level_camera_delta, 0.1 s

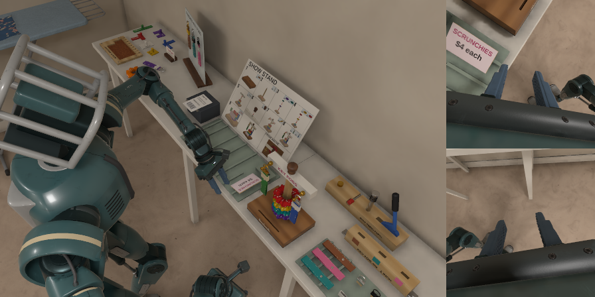R 30 1059 450, 33 86 39, 74 1 -67, 50. L -11 1059 820, 41 87 -28, -56 0 -83, 43. Base. Camera 1932, 0 72 69, 100 1 0

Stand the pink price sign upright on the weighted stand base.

R500500502500500500500 L500501502500500500500 B506516537
